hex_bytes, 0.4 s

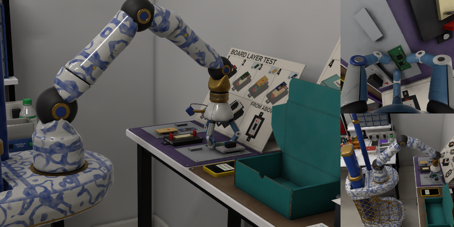R 155 555 1716, 0 100 0, 54 0 84, 35, tips 0 -23 132, 25 15 132, -22 12 132. Camera 558, 0 25 97, 100 -1 0

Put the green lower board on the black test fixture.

7FF7FE798800800800DC9800800800800800800800800800
